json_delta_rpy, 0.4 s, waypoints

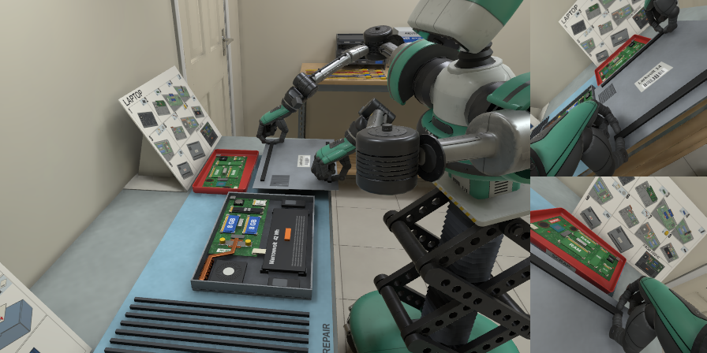R 471 -369 844, 1 1 -100, 97 -24 1, 1, tips 17 33 107, 18 55 109, 6 44 64, -10 41 57, -21 40 52. L 352 -91 844, 1 2 -100, -97 24 0, 1, tips 18 -33 108, 19 -55 109, 7 -44 64, -10 -42 56, -22 -42 51. Base. Camera 606 769 1330, -9 -88 -47, -99 11 -2

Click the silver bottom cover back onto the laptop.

{"right": {"position": {"x": 42.7, "y": 54.7, "z": 16.8}, "rotation": {"roll": -0.3, "pitch": 0.0, "yaw": 0.3}, "grip": 0.00, "thumb": {"thumb_x": 2.7, "thumb_y": 20.2, "thumb_z": -13.3}, "index": {"index_x": 4.9, "index_y": -22.0, "index_z": -18.0}, "middle": {"middle_x": 0.0, "middle_y": 2.0, "middle_z": -1.0}, "ring": {"ring_x": -0.9, "ring_y": 0.8, "ring_z": -0.6}, "little": {"little_x": 0.0, "little_y": 1.0, "little_z": 0.0}}, "left": {"position": {"x": 42.3, "y": 55.6, "z": 16.5}, "rotation": {"roll": -0.3, "pitch": 0.2, "yaw": -0.1}, "grip": 0.00, "thumb": {"thumb_x": 2.1, "thumb_y": -19.9, "thumb_z": -14.0}, "index": {"index_x": 4.3, "index_y": 21.2, "index_z": -16.3}, "middle": {"middle_x": 0.0, "middle_y": -0.8, "middle_z": -0.5}, "ring": {"ring_x": -0.2, "ring_y": -0.2, "ring_z": -0.2}, "little": {"little_x": 0.5, "little_y": 0.6, "little_z": 0.6}}, "base": {"forward": -0.2, "left": 0.0, "turn_left": 0.0}}
